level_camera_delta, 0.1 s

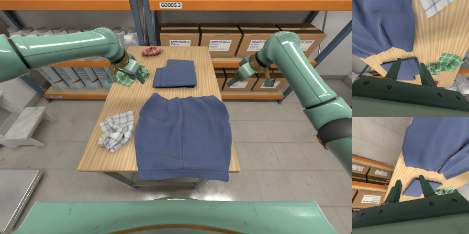R 261 391 470, -25 91 33, -80 0 -60, 46. L -176 394 489, 21 93 32, -86 2 51, 47. Base. Head 0 55. Camera 1383, 0 82 57, 100 0 0

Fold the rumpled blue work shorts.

R490489532500505501500 L507490526505502499500 B500500500
